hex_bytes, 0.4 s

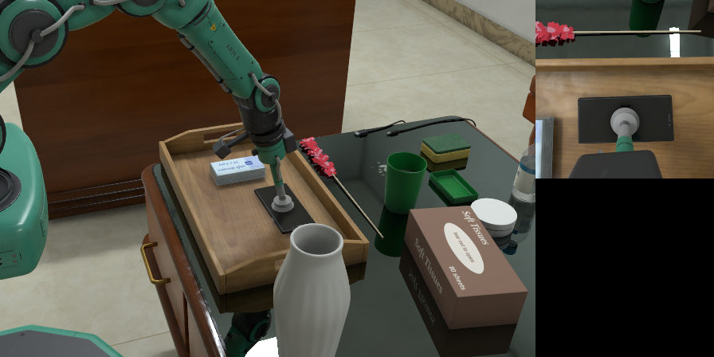R 57 760 1045, 23 97 10, 41 0 -91, 40. Camera 775, 2 55 83, 100 -3 0

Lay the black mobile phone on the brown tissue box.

7FB8007E8800800800FFF
